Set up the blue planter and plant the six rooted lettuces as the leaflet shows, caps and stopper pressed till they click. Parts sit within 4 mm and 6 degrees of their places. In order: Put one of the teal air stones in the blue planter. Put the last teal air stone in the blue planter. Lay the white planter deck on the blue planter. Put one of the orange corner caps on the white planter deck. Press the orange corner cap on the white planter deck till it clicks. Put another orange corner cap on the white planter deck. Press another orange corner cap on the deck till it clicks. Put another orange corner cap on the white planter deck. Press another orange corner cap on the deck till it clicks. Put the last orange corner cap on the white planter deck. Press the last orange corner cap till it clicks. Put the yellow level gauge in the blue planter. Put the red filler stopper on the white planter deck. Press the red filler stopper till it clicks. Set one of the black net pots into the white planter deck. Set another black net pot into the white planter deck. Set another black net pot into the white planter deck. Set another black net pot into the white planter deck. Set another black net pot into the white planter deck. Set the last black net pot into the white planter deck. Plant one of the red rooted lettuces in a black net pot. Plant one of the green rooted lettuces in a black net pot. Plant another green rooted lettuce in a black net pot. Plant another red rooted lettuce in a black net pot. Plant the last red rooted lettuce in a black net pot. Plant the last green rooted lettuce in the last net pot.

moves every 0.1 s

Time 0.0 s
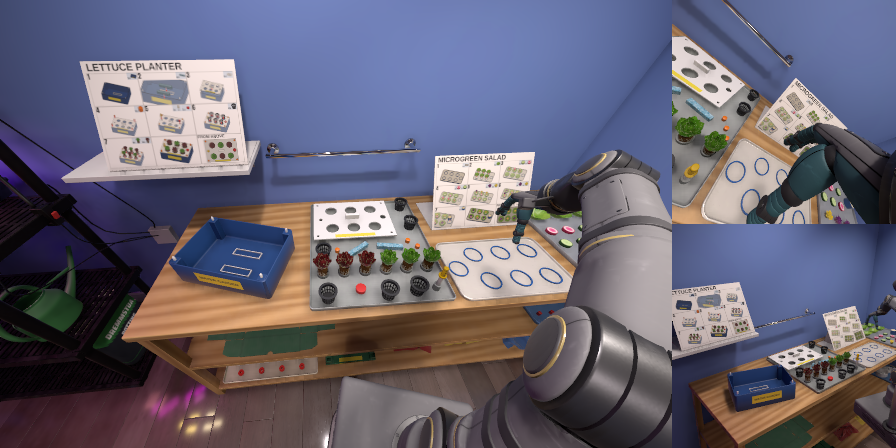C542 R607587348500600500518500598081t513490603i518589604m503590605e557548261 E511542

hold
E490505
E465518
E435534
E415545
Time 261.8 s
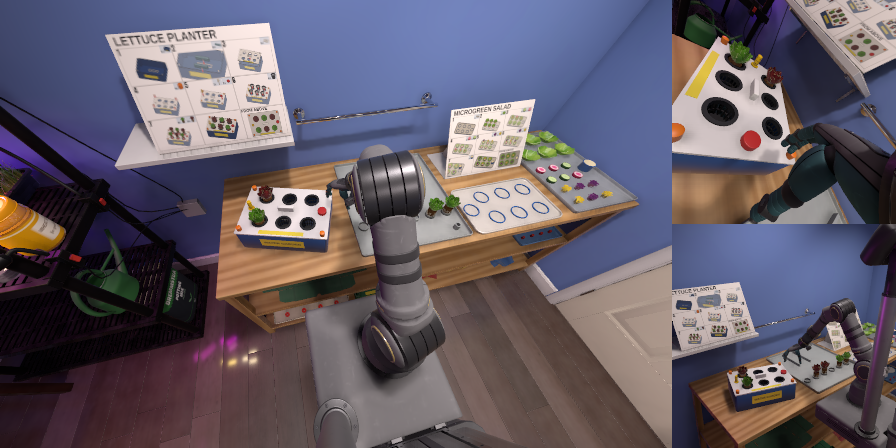C555 R511648382499600501427499568076t512495605i520584605m506583605e524554305 E487555

R562503510499513499500
R562503510499513499500
R563503510500514500500
R562503510500514500500
R562502510500514500500
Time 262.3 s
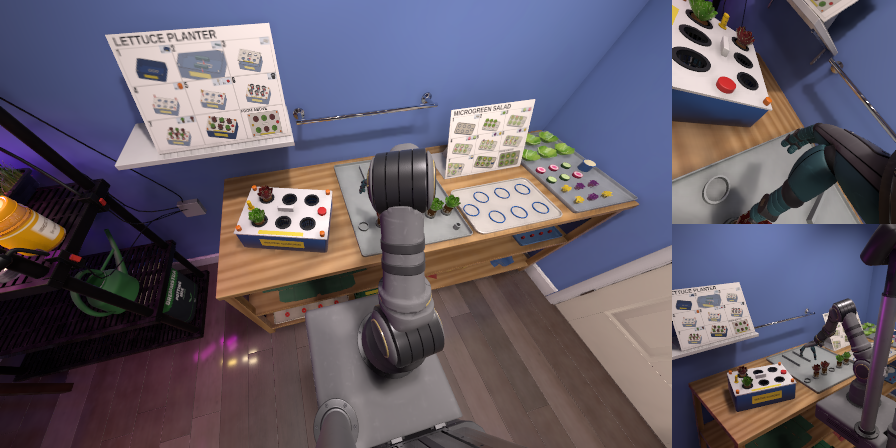C555 R539649387500600500443499582076t512495605i520584605m506583605e530556310 E487555

R562503510500513499500
R562503510500513499500
R562503510500513500500
R562502510500514500500
R562502510500514500500
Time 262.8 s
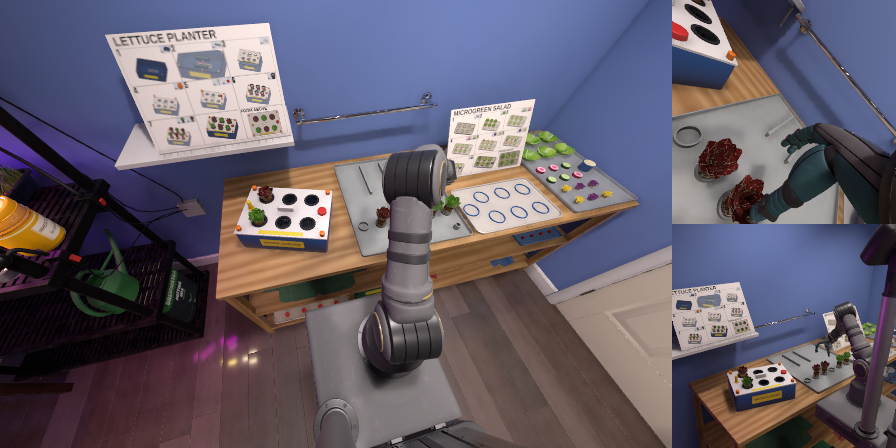C555 R568651391500600500462500592076t512495605i520584605m506583605e538563318 E487555

R561503510500514499500
R562503510500514499500
R561504510501513500500
R559510509501513500500
R553518508501511500500
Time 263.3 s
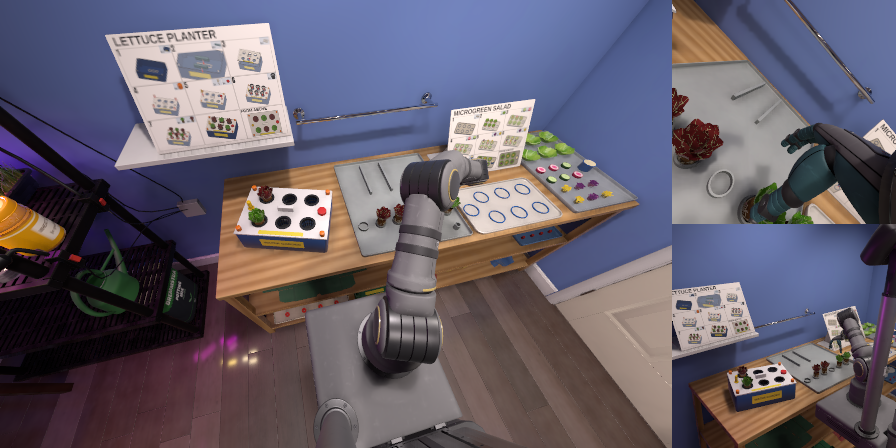C555 R597653396499600500482500598076t512495605i520584605m506583605e550574325 E487555

R536525506500508499500
R519527503
R506520502501502499500
hold
hold
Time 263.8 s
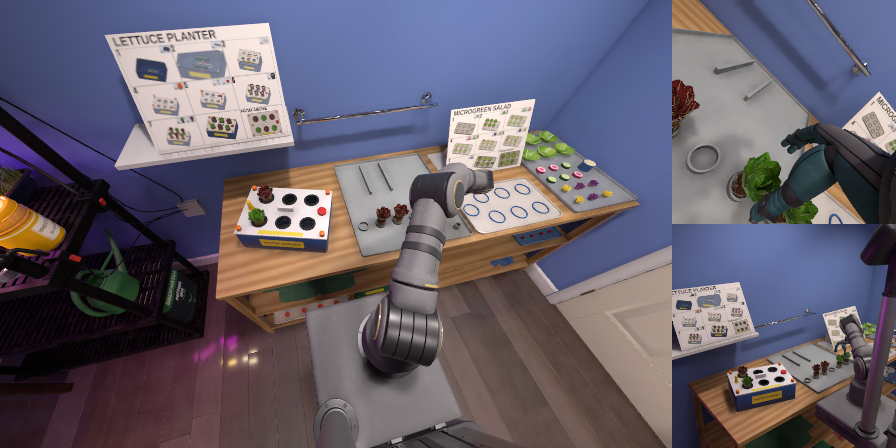C555 R606662398500600500490500599076t512495605i520584605m506583605e556583328 E487555

R499499500500500500500
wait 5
R499500500
hold
hold
hold
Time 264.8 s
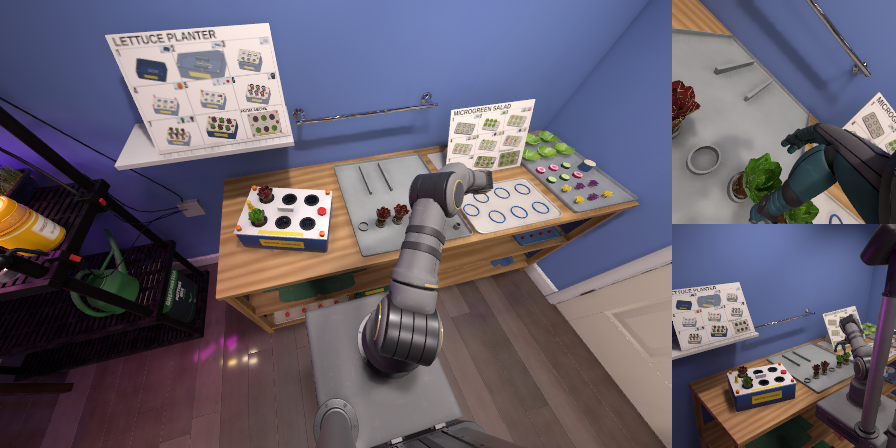C555 R606662398500600500490500599076t512495605i520584605m506583605e556582328 E487555

R500507499t501502500i500497500m500497500
R500514498t501503500i500498500m500498500
R500520498t501508501i500496501m500496500
R500520499t500501500i500499500m500499500
R500514500t500503500i500497500m500497500
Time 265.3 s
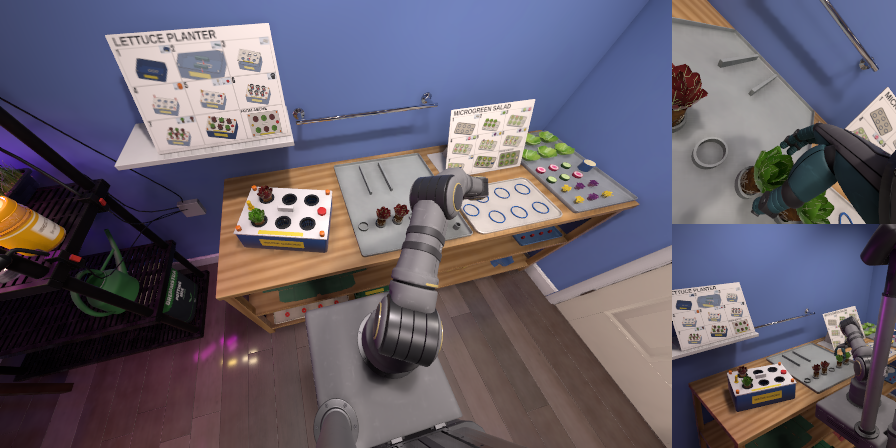C555 R606669397500600500490500599068t513500605i520580606m506580605e557585329 E487555

Rt500498499i500500499m500501500
R500501500i500501500m500501500
Rt500501500i500498500m500497500
Rt500507500i500492500m500491500
Rt500513500i500488500m500488500
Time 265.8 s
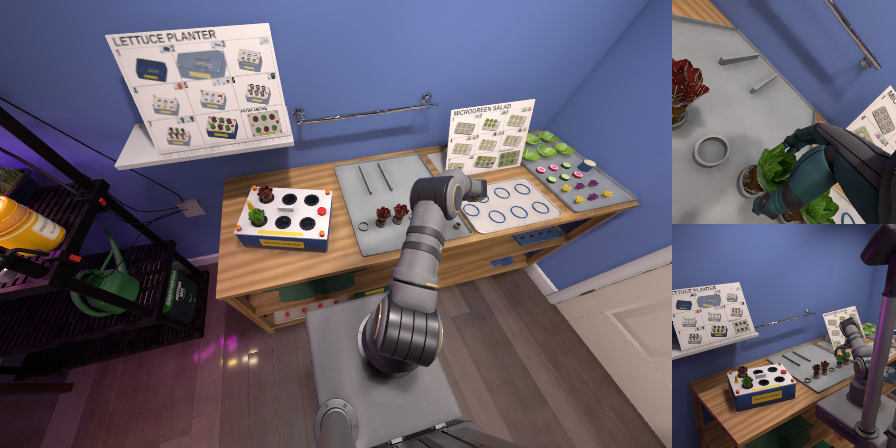C555 R606670397500600500490500599059t513503605i520575605m505575605e558586329 E487555

Rt500512500i500489500m500488500
Rt500507500i500494500m500496500
Rt500503500i499500500m500500499
Rt500508500i499498500m500498499
Rt500511500i499497500m500496499
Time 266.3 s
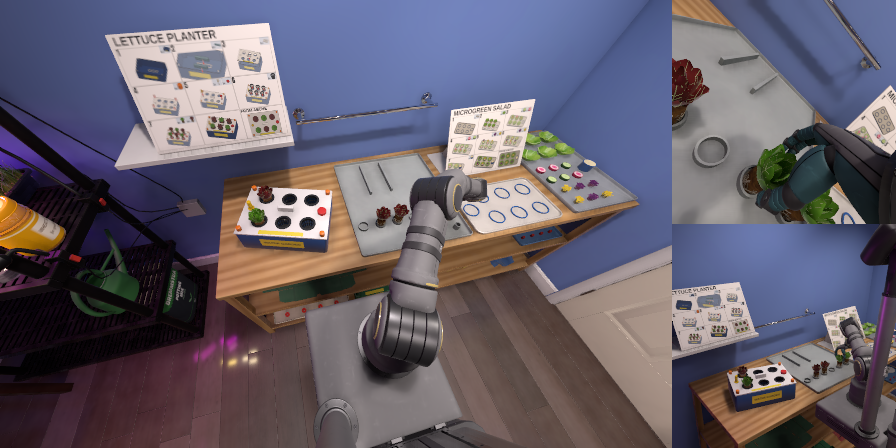C555 R606670397500600500490500599052t513507605i520571605m506572605e558586329 E487555

Ri500495500
Rt500511499i500494499m500494499
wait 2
Rt501510499
hold
R499497500
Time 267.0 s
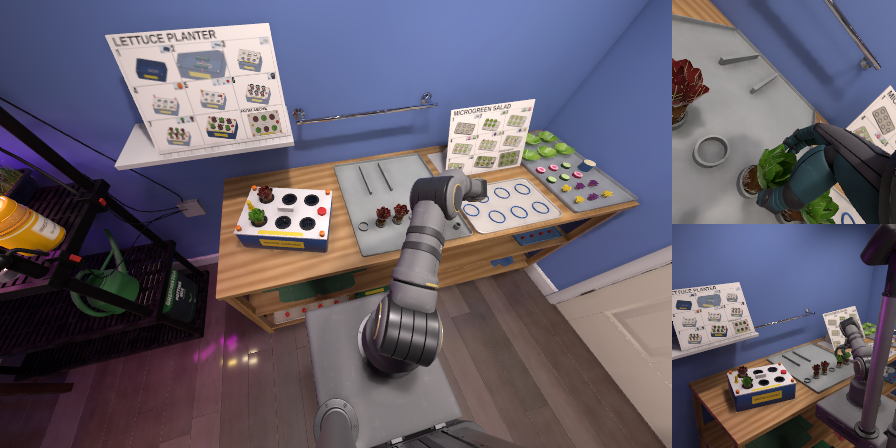C555 R606670397500600500490500599051t513507604i520571605m506571605e558586329 E487555

R499484500
R498467500
R492452500500499500500
R482445500500497500500
R468449501500495500500
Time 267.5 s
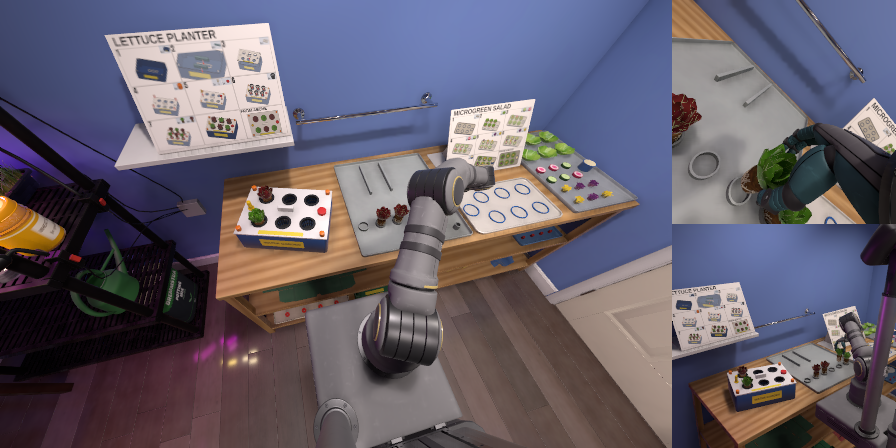C555 R603655397500600500488500599051t513507604i520571605m506571605e553577326 E487555

R456458500500493500500
R445472500499491500500
R439483500499489500500
R436490501499489500500
R435493501500489501500
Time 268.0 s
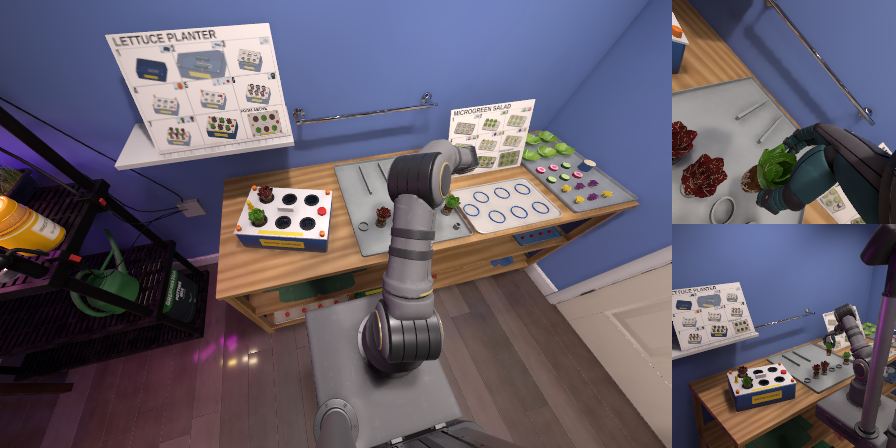C555 R579642397501600500475500597051t513507604i520571605m506571605e539564320 E487555

R435494500500489501500
R435495500500489501500
R436494500499489500500
R436494500499489500500
R436495500499489500500
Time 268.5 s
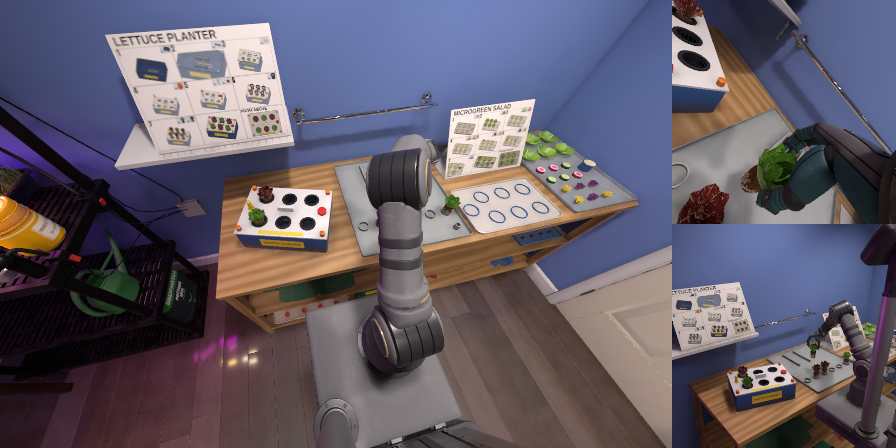C555 R549640397500600500458500591051t513507604i520571605m506571605e529558313 E487555

R436495500500489500500
R436494500500489501500
R436494500500489501500
R436494501500489501500
R436495500500489500500
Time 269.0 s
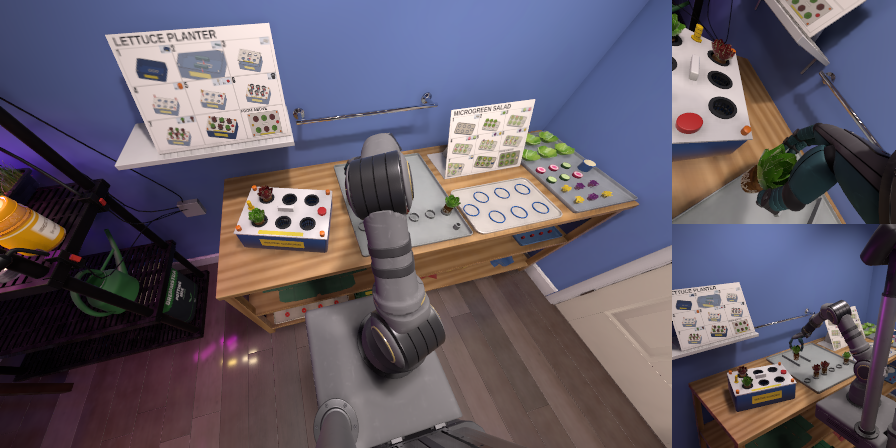C555 R519637397500600500443500582051t513507604i520571605m506571605e521557309 E487555

R436494500500489500500
R436495500500489500500
R436494501500490501500
R436494500500490501500e484509502
R436494500500489501500e484511503
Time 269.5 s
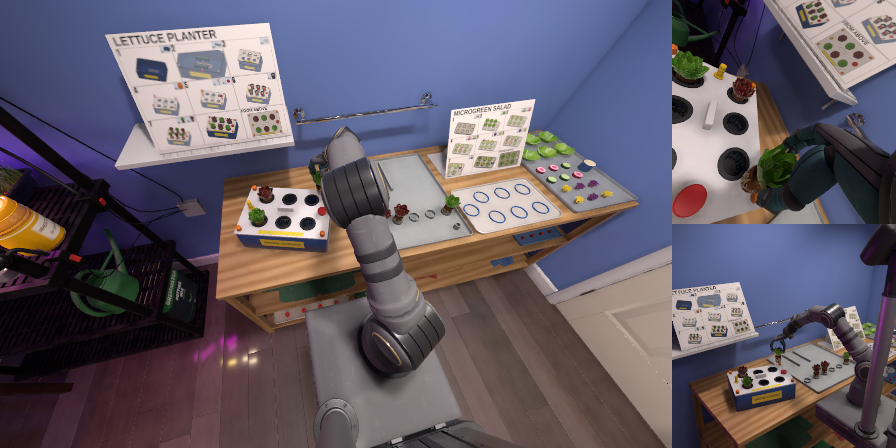C555 R489635397500600500430500571051t513507604i520571605m506571605e512560308 E487555

R437495500500489500500e482515505
R438501500500489500500
R443509500500490500500
R460519500501493501500
R479525500
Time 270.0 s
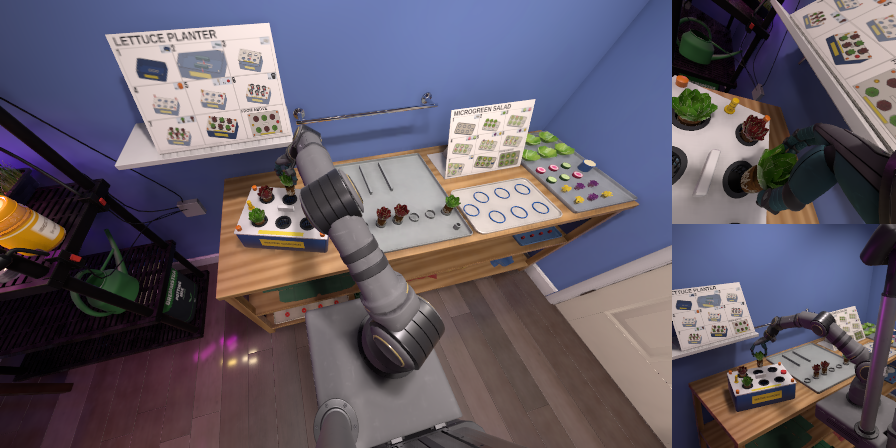C555 R462637397501600499419501559051t513507604i520571605m506571605e504569311 E487555

R494519501
R499510500
R501502501500500500500
hold
hold
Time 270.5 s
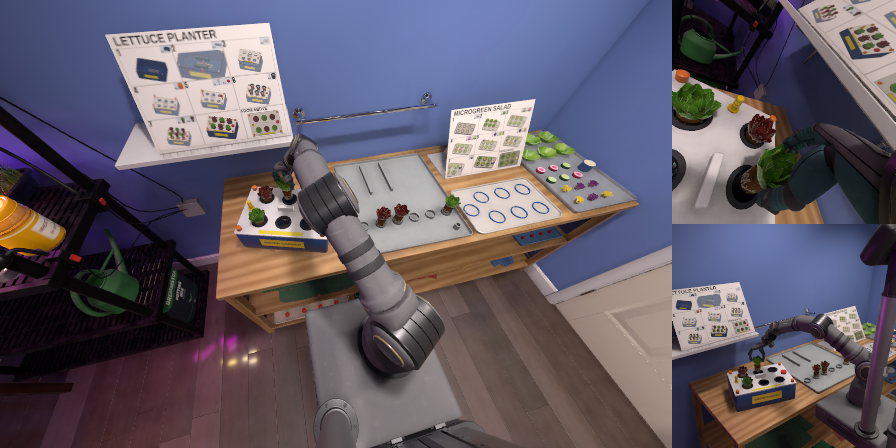C555 R460642397500600500419500558051t513507604i520571605m506571605e503571313 E487555

hold
hold
R501499500
hold
R502499500
hold
hold
R501499500
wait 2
R501502500
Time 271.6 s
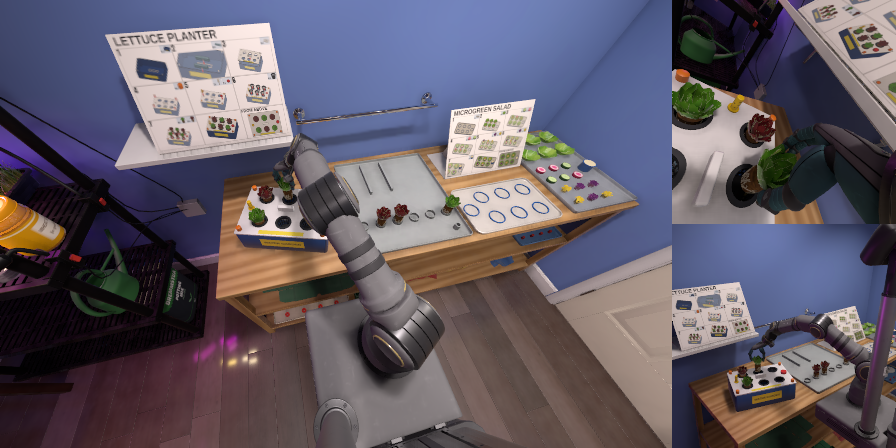C555 R460642397500600500419500558051t513507604i520571605m506571605e503571313 E487555

R500505499
R500511499
R500515500
R501520500
R501522500500500501500
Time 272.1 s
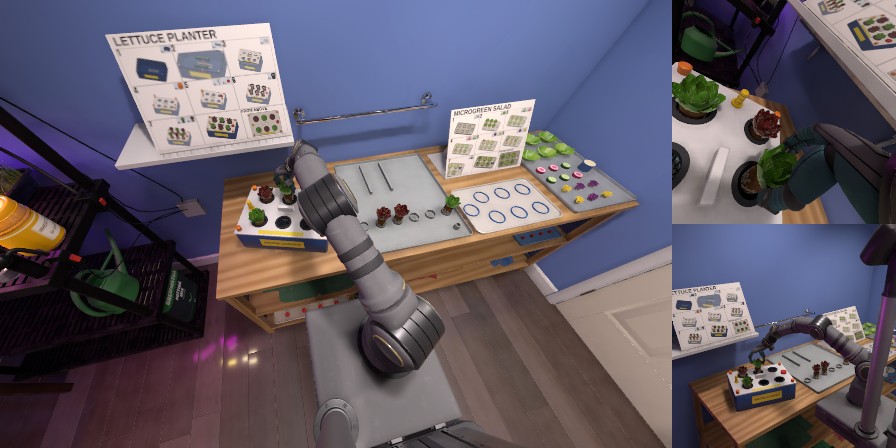C555 R460648397500600500419500558051t513507604i520571605m506571605e502573314 E487555

R501521500
R501517500t501508500i500496500m499496500
R501510500t500503500i500499500m500499500
R501505500t500499500i500501500m500501500
Rt500499500i500501500m500501500
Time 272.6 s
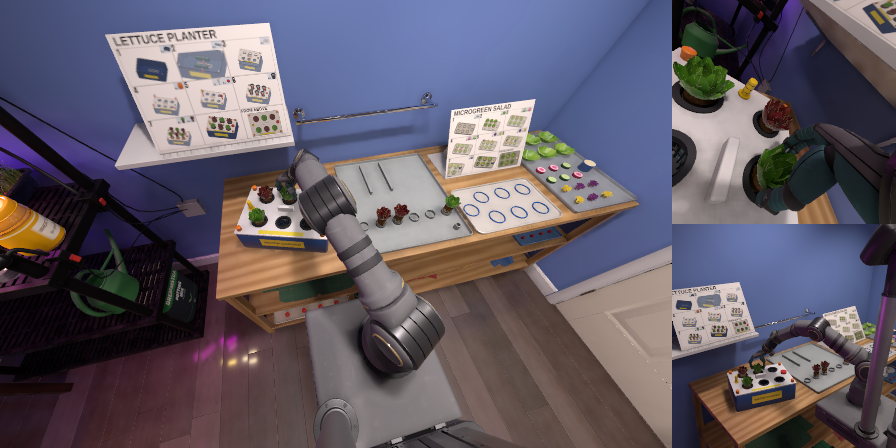C555 R460655397500600500419500558052t513506604i520571605m506572605e502575315 E487555

Rt500498500i500502500m500502500
Rt500498500i500503500m500503500
Rt500495500i500506500m500506500
Rt500493500i500508500m500507500
hold
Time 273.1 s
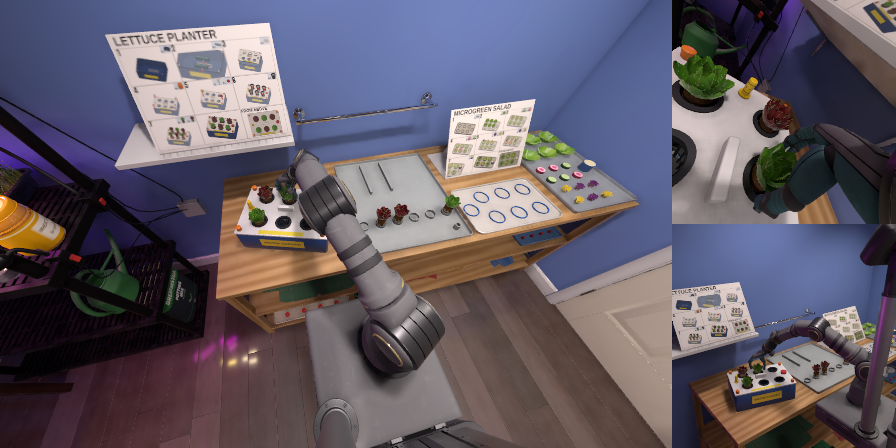C555 R460655397500600500419500558063t513501604i520578605m506578605e502576316 E487555

hold
hold
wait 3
R501483500
R504468500t500498500i500501500m500502500
R517459498500503500500t500497500i500503500m500504500
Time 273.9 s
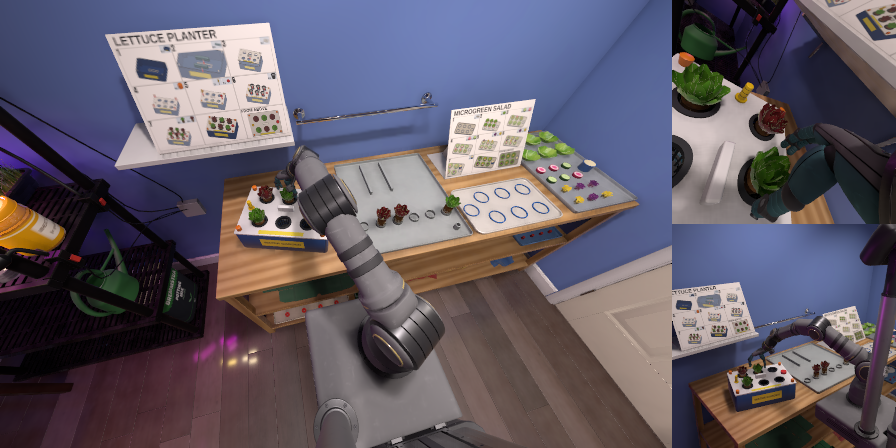C555 R460650397500600500419500558071t513497604i520581605m506580605e503573314 E487555

R534465496500507500500
R550480494500511500500
R560496492499513500500
R565507492499513499500
R566509492499513499500e524482494
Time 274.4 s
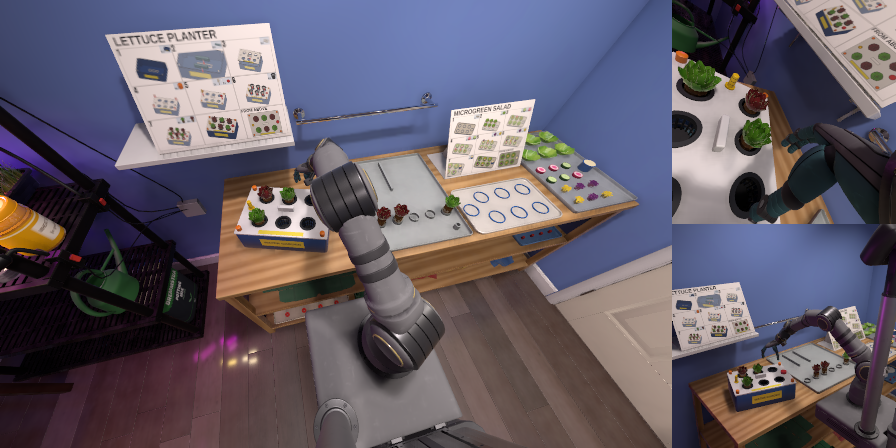C555 R482642394499600500429500571076t513495604i520584605m506584605e510561308 E487555

R566509492500514499500
R565509492500514500500
R564509492500514500500
R565509492499513499500
R565509492499513499500
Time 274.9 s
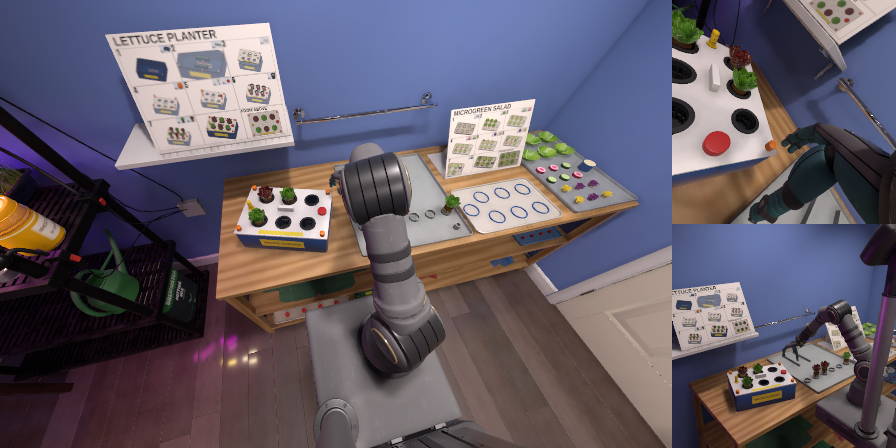C555 R512646390499600500446500584076t513495604i520584605m506584605e520555306 E487555

R565509492500513499500
R564509492500514500500
R564510492500514500500
R562515492500513500500
R556522493500512499500
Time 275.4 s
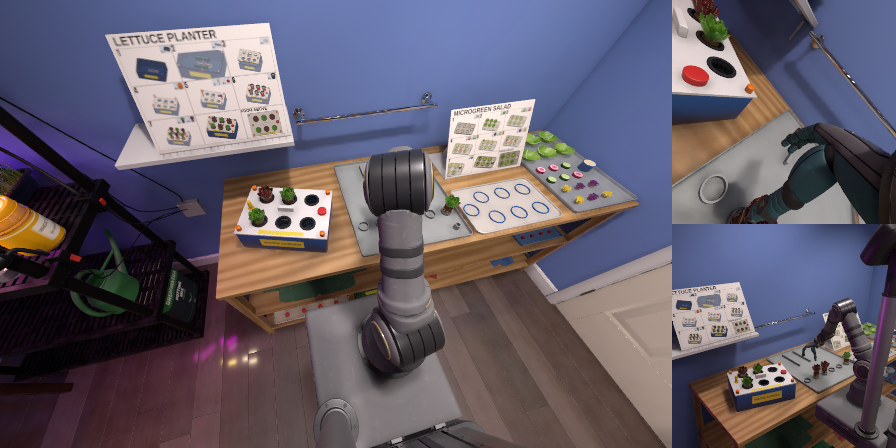C555 R542651387500600500466500594076t513495604i520584605m506584605e528555308 E487555

R539529495499508499500
R521530498
R507521499500502500500
R502510500
hold
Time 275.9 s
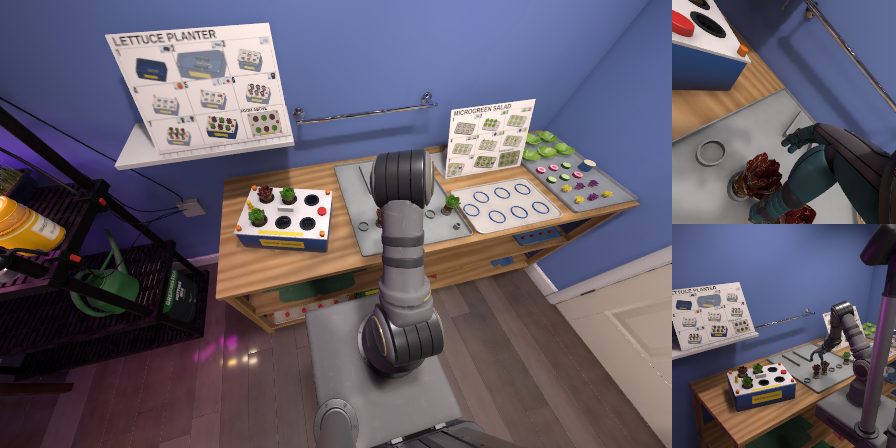C555 R552662385500600500473500596076t513495604i520584605m506584605e531560315 E487555

hold
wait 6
R499500501
hold
hold
hold
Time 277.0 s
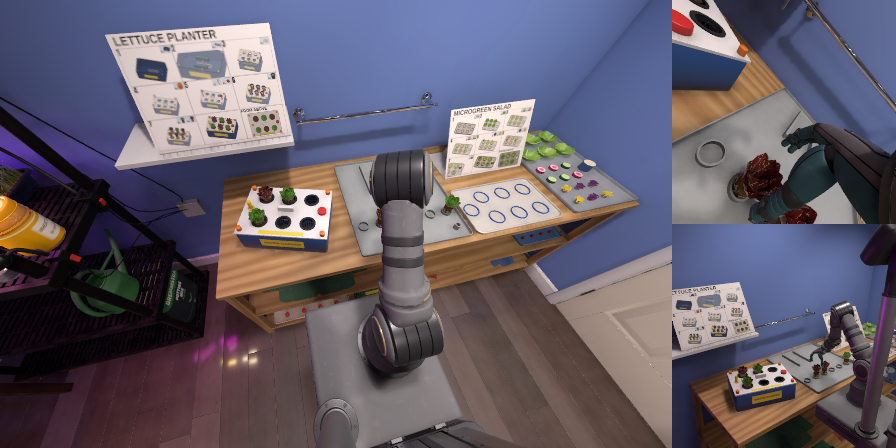C555 R552662385500600500474500596076t513495604i520584605m506584605e531560315 E487555

R501504500
R501508499t500503500i500497500m500497500
R500513499t500505501i500496501
R500515500t500503500i500497500
R500515500
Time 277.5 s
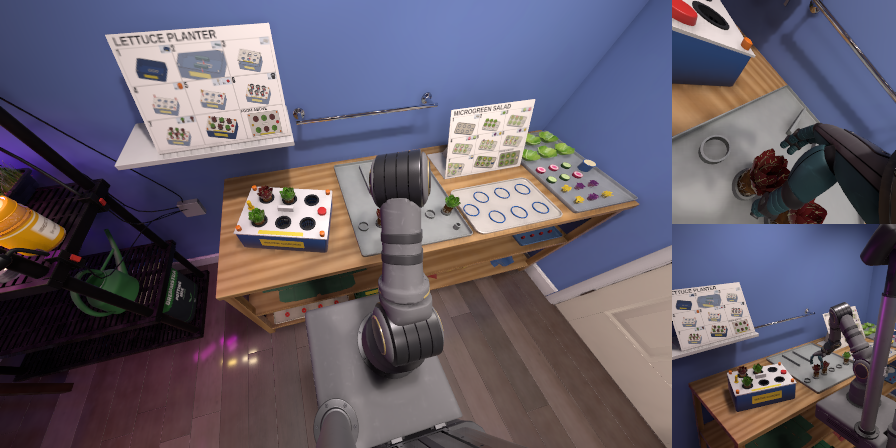C555 R552667385500600500473500596069t513499605i520580605m506581605e532562317 E487555

R500514500
R500509500
R500505500
hold
Rt500503500i500496500m500497500
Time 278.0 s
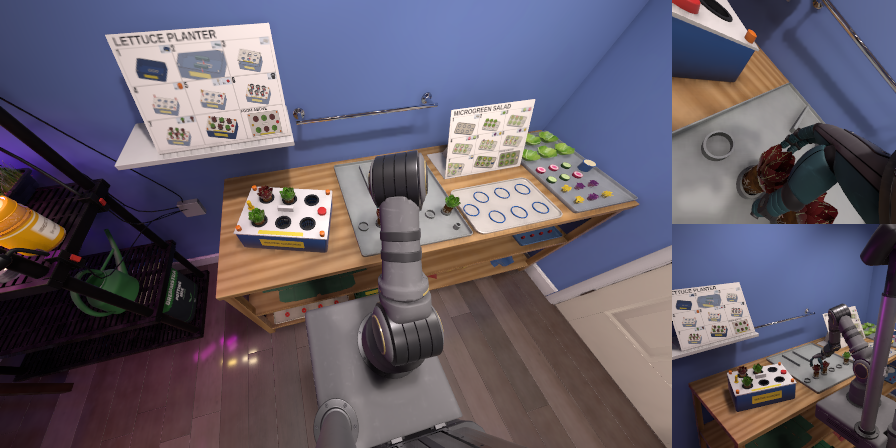C555 R552670385500600500474500596069t513499604i520580605m506581605e532564319 E487555

Rt500509500i500490500m500491500
Rt500513500i500486500m500487500
Rt500512500i500487500m500488500
Rt500501500i500499500
Rt500504500i499499500m500501500
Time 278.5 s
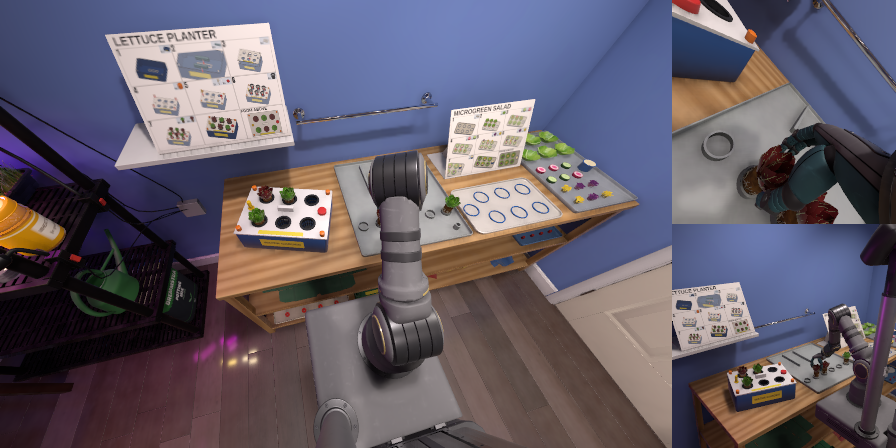C555 R552670385500600500474500596052t513505604i521570605m506570605e532564319 E487555

Rt500510500i499497500m500501500
Rt500513500i499495500m500499500
Rm500496500
Rt501511499i499492500m500494499
hold
hold
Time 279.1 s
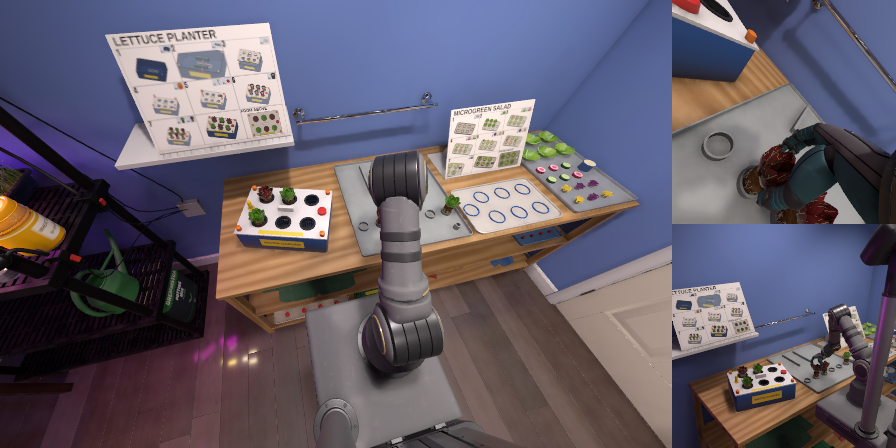C555 R552670385500600500474500596050t513508605i520570605m505571605e532564319 E487555

R500484500
R499467500500499500500
R493451499500498500500
R485446498500497500500
R471448495500495500500
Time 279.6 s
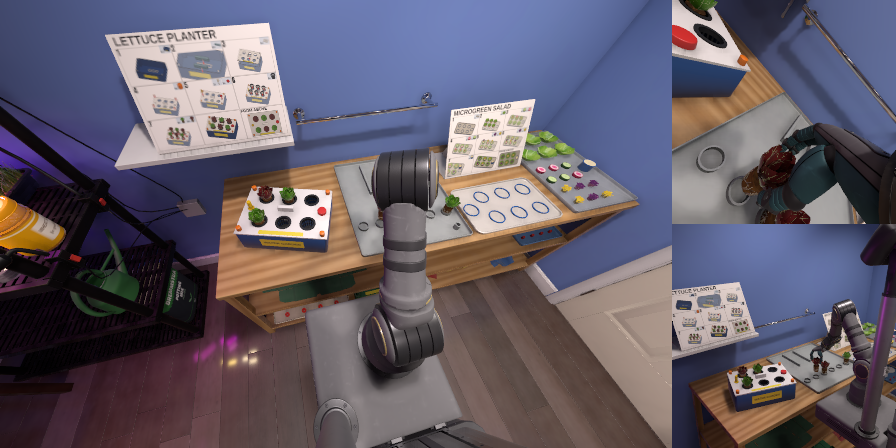C555 R549655385500600500472500596050t513507604i520570606m505571605e531556310 E487555

R460456493500492500500
R449469491499490500500
R443479491499489500500
R439487490499489500500
R438490489500488501500
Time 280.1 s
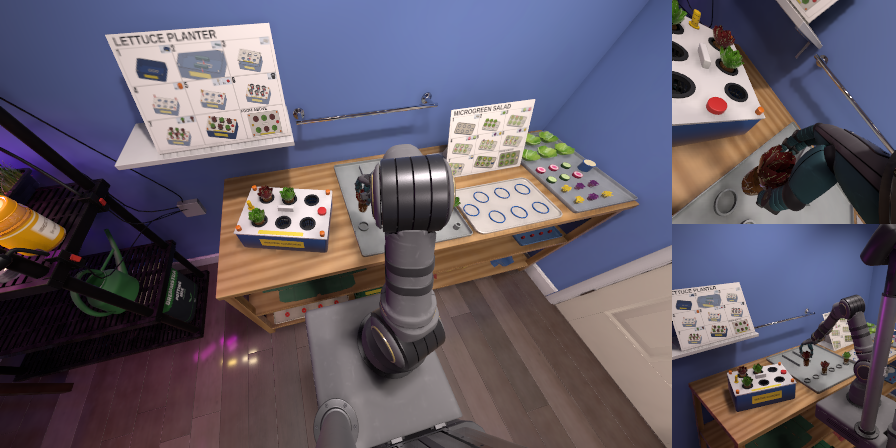C555 R526641381501600500458500591050t513507604i520570606m505571605e528548296 E487555

R438491489500488501500
R438492489500488501500
R438492490500488500500
R439492490500488500500
R438491489500488500500
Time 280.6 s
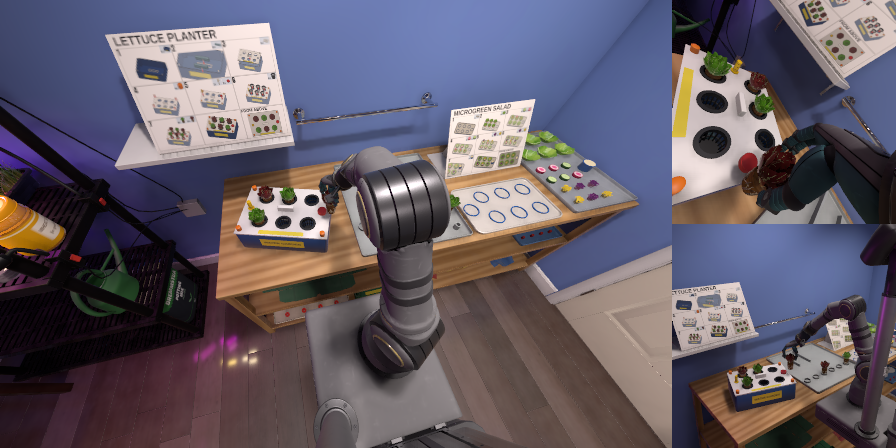C555 R498637376500600500441500581050t513507604i520570606m505571605e523547291 E487555

R438491489500489500500
R438491489500489501500
R439493490500489501500
R441498490500488501500
R445506490500489500500
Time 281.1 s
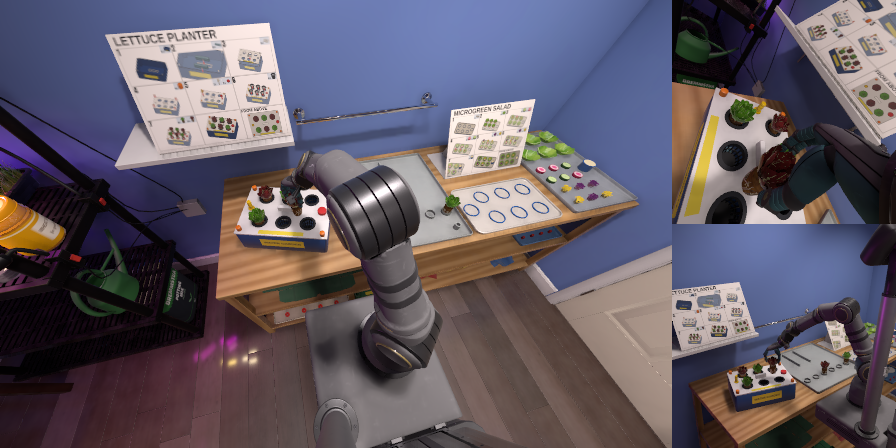C555 R469634371500600500427500569050t513507604i520570606m505571605e515550291 E487555

R461517493500492500500
R479524496t502512499
R494519499500499501500
R500509500
hold
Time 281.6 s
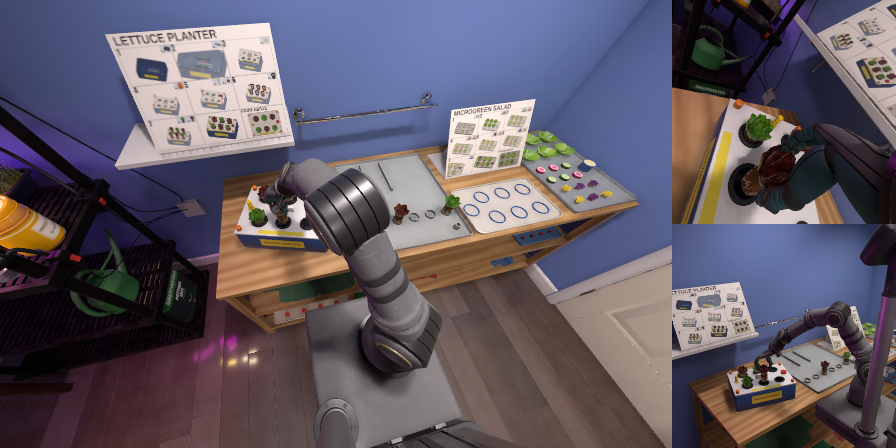C555 R458642368500600500423500564050t514507604i520570606m505571605e509553294 E487555

hold
hold
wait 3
R500502501499500502500
R500505502499500503500
R501510502499500503500
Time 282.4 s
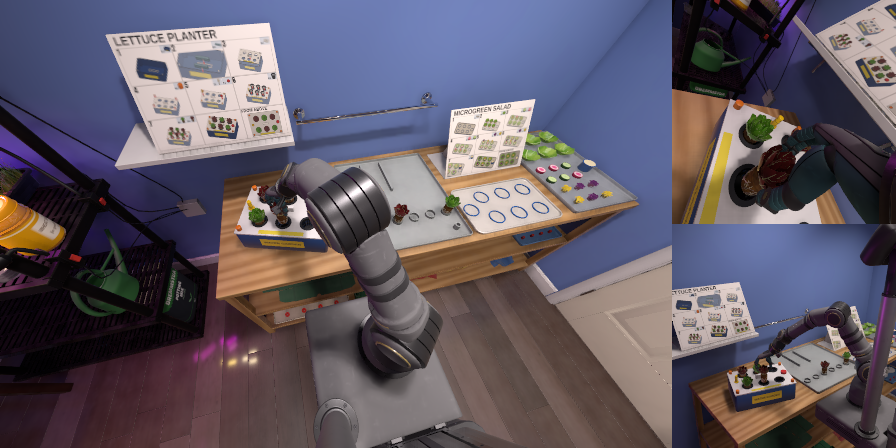C555 R458642369498600499423499564050t514507604i520570606m505571605e510554295 E487555

R501515501
R501521500
R501524500t500512499
R501523500
R500518500t500509500i500495500m500497500
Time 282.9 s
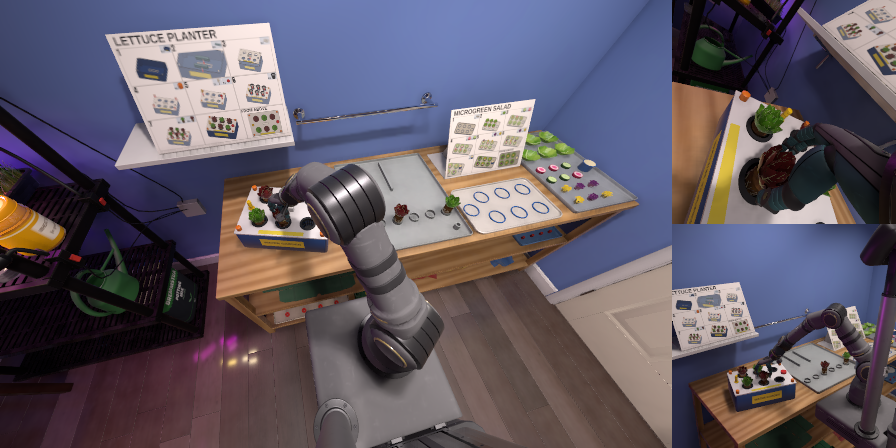C555 R458652369497600499423498564050t513507604i520570606m505571605e509557300 E487555

R500511500t500503500i500498500m500499500
Rt500499500i500501500m500501500
R501501501t500499500i500501500m500501500
Rt500498500i500502500m500502500
Rt500498500i500503500m500503500
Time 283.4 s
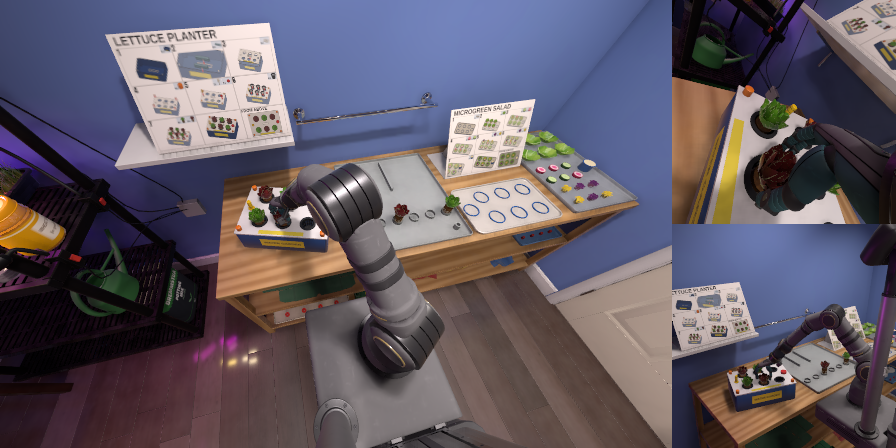C555 R458655369497600499423498564054t513505604i521572606m505572605e509558302 E487555

Rt500495500i500506500m500506500
Rt500493500i500508500m500507500
Rm500506500
hold
hold
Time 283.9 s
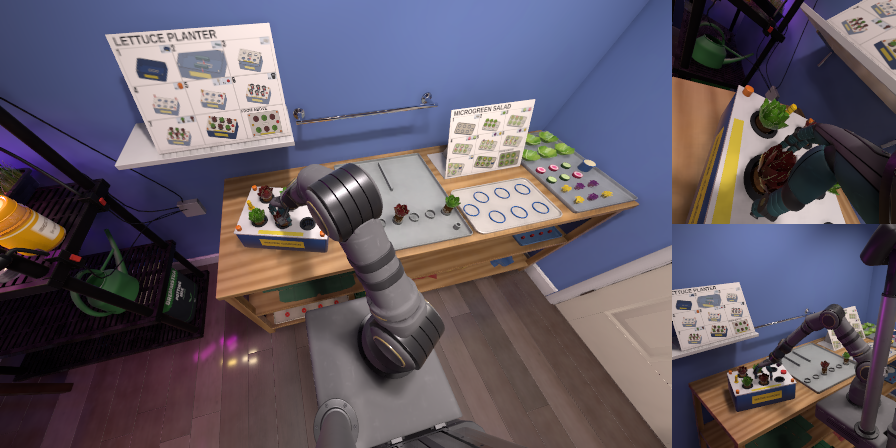C555 R458655369497600499423498564070t513498604i521580606m506580605e509558302 E487555

hold
R501484500
R504471501t500497500i499503500m500503500
R521470503500505501500
R540481507499510500500
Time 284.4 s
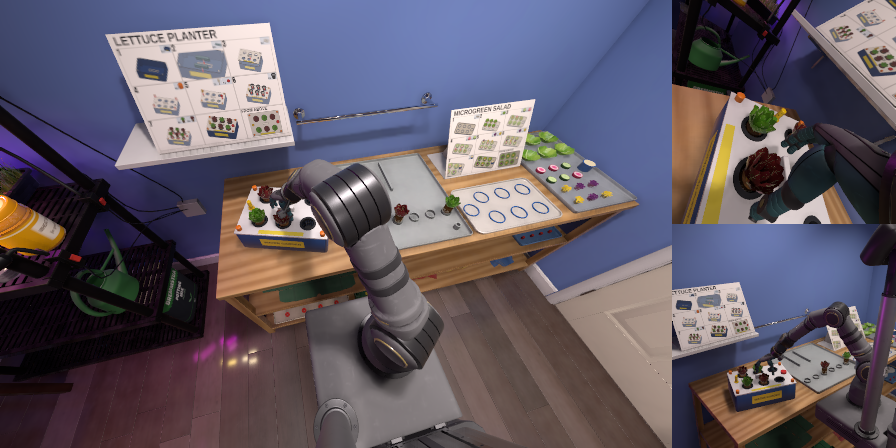C555 R462646370496600499425498566075t513495604i520583606m506583605e511555298 E487555

R555493510499513500500
R560500512500514499500
R562504512500515499500
R562505512500515499500
R562505511499515499500
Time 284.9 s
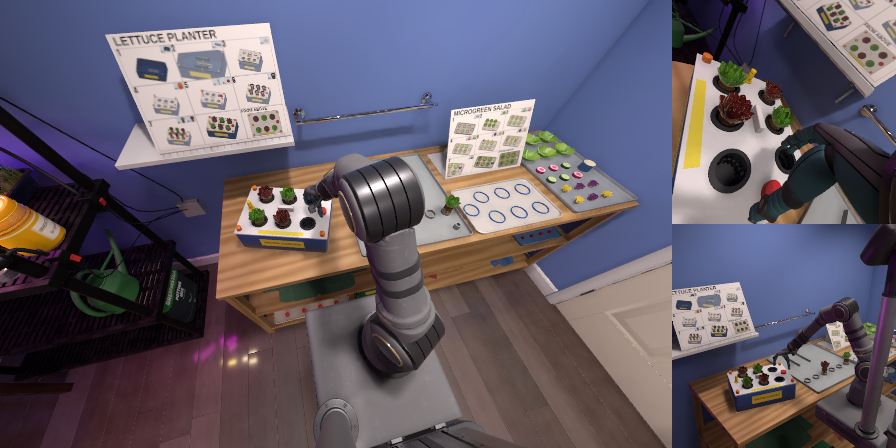C555 R489647375497600500442498582076t513495604i520583606m506583605e519550296 E487555

R562505512499515499500
R561505511500515499500
R561505512500515499500
R561505511500515499500
R562505511500515499500
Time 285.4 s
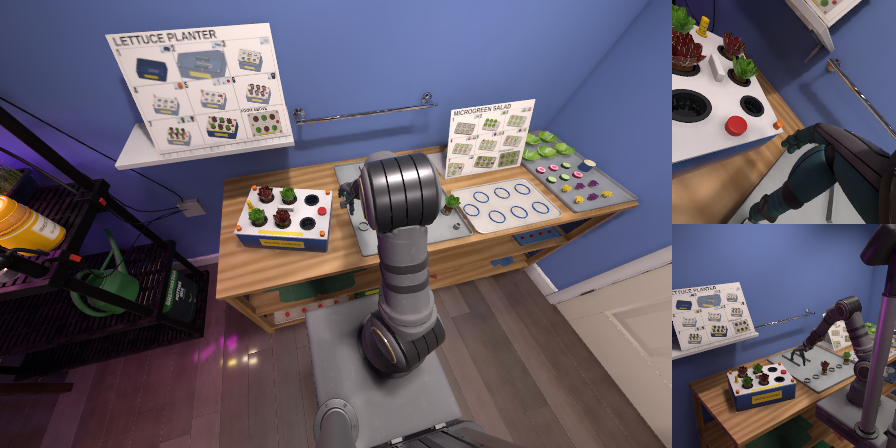C555 R518649380498600500464499593076t513495604i520583606m506583605e525550299 E487555

R562505511500515499500
R562504512500515499500
R561504512500515499500
R561504512500515499500
R561505511500515499500
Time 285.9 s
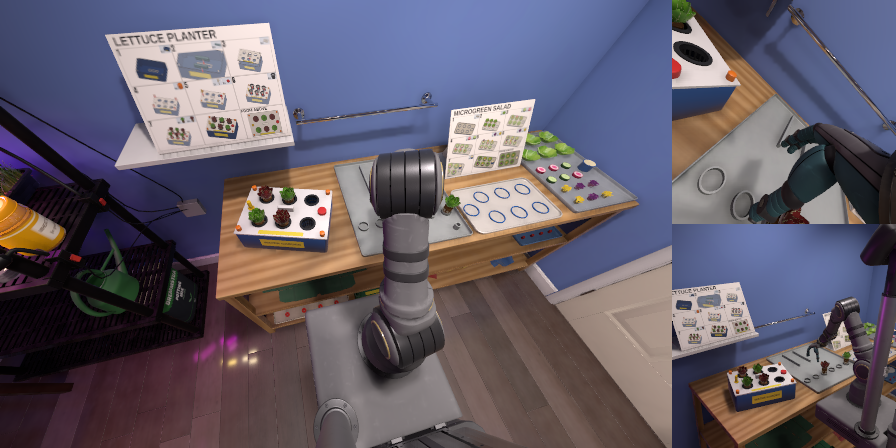C555 R546651385499600500487500599076t513495604i520583606m506583605e529552305 E487555

R561506511500515500500
R559512511500514499500
R552519510500513499500
R535526507500509499500
R518527504500505500500
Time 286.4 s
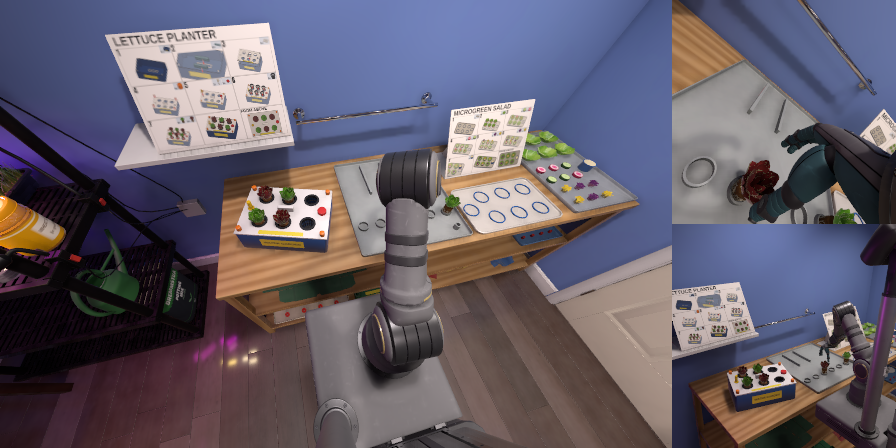C555 R569659389499600500506501600076t513495604i520583606m506583605e534560316 E487555

R506520501
hold
hold
hold
hold
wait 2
